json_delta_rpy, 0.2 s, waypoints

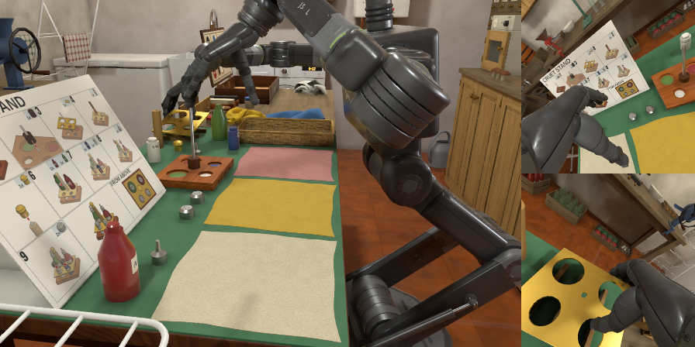R 603 -335 57, 0 0 -100, 97 -24 0, 79, tips 16 1 124, 20 97 126, 4 92 125, -12 93 122, -27 96 107. L 415 294 237, 0 0 -100, -100 0 0, 96, tips 15 12 123, 21 -106 124, 4 -106 125, -13 -107 122, -28 -104 102. Base. Camera 365 1066 385, -2 -93 -36, -100 3 0

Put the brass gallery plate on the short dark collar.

{"right": {"position": {"x": 0.4, "y": 0.1, "z": 14.4}, "rotation": {"roll": 0.4, "pitch": -0.1, "yaw": 0.0}, "grip": 0.67, "thumb": {"thumb_x": -2.0, "thumb_y": 42.0, "thumb_z": -6.0}, "index": {"index_x": 0.0, "index_y": -19.5, "index_z": 2.0}, "middle": {"middle_x": 1.0, "middle_y": -9.5, "middle_z": -1.0}, "ring": {"ring_x": 1.0, "ring_y": -6.0, "ring_z": 0.0}, "little": {"little_x": -0.2, "little_y": -3.3, "little_z": 1.5}}, "left": {"position": {"x": -0.3, "y": 0.0, "z": 0.1}, "rotation": {"roll": 0.0, "pitch": -0.1, "yaw": 0.0}}}
